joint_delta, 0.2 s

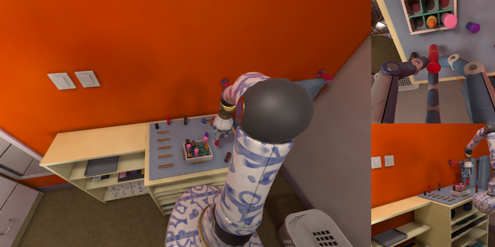R joints 6 9 -12 118 2 52 20, 415 -108 995, 0 -1 -100, 78 -63 1, 17, tips 0 -16 146, 16 9 146, -14 8 146. Torso joints 527. Base. Camera 19 137 1551, 67 -12 -73, -18 -98 0

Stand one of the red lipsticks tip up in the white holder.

R459445528520486540532485t500511495i486492492m515492491 B500500500
